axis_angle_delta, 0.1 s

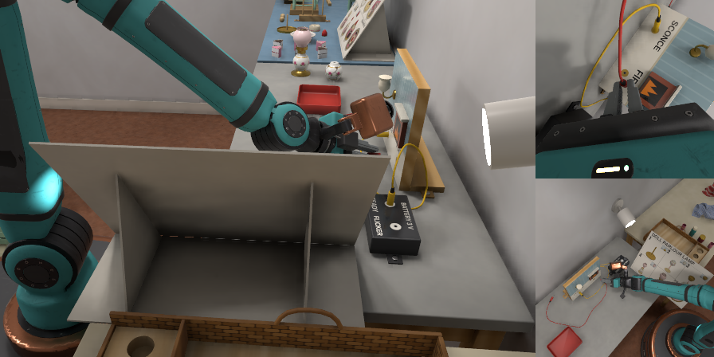R 705 144 66, 81 40 -42, -1 72 69, 11. Camera 551 -657 515, -6 84 -54, 100 7 0

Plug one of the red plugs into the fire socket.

position: 0.9 1.5 -1.5; rotation: 0.71 -0.08 -0.70 1.5; gripper: 0.0
